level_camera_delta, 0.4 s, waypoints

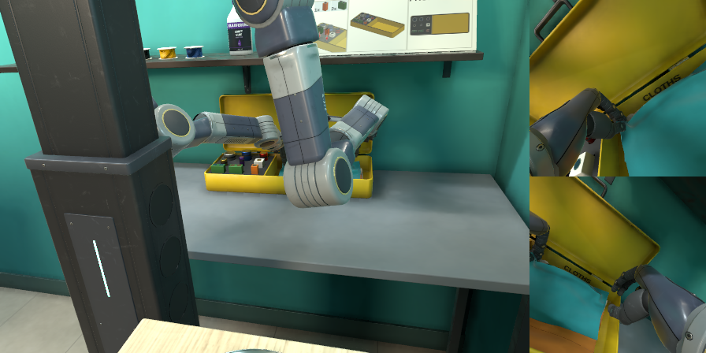R 233 367 1026, 3 92 40, 21 -39 89, 23, tips 15 28 124, 24 66 125, 7 66 125, -10 41 66, -21 39 59. L 41 430 1128, 11 93 36, -21 38 -90, 0, tips 14 -38 126, 23 -50 126, 8 -51 127, -10 -43 56, -22 -42 51. Base. Camera 480, -2 39 92, 100 6 0

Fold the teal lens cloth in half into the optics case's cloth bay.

R500500500500500500501t500500500i500499500m500500500r500500500l499500500 L502479493497500500500t502478492i498510496m498511494r500500500l500500500 B500500500
